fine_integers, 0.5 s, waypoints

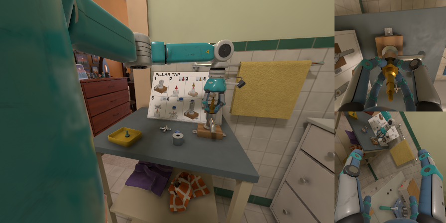R 382 -350 473, 42 82 -40, 91 -41 11, 126, tips 0 -73 123, 72 0 123, 0 72 123, -72 0 123. L 543 331 119, -1 0 -100, -15 -99 0, 23, tips 0 18 122, 18 0 122, 0 -18 123, -19 0 122. Head 55 19. Camera 130 76 266, 55 77 -33, 81 -58 0
38196,-34980,47319,-18628,-13026,-13077,12610,0,-7256,12321,7237,0,12328,0,7236,12328,-7238,0,12328,54295,33078,11877,31295,-2353,-100,2306,0,1810,12237,1844,0,12215,0,-1837,12255,-1856,0,12201,9523,3397

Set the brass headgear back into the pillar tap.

38198,-34959,47325,-18635,-13022,-13076,12610,0,-7253,12323,7235,0,12329,0,7235,12329,-7235,0,12329,54370,33077,11844,25036,-18916,-158,844,0,-453,10862,-1305,0,10043,100,1450,9961,1045,0,10301,9516,3394
